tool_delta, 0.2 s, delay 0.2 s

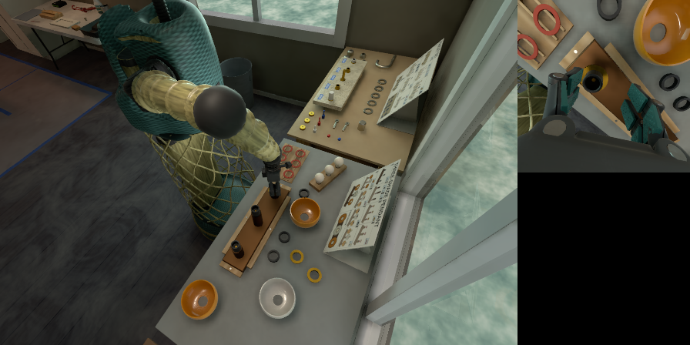R -22 1004 674, 1 100 0, 2 0 -100, 75. Base. Camera 1144, -8 80 60, 100 10 0

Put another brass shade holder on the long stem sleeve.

R525601491500499500505 B500500500
